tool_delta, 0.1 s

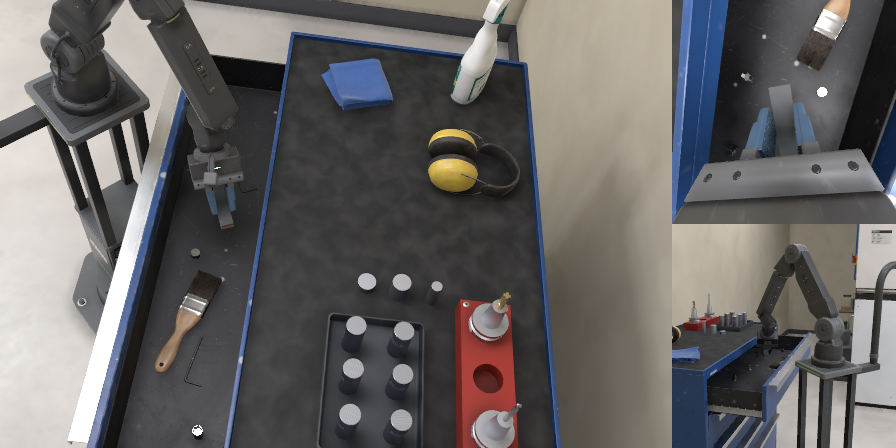R -103 1201 796, 18 84 -51, -96 3 -29, 24. Camera 2084, 9 84 53, 99 -10 0

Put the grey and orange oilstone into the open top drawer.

R474502539491499505476
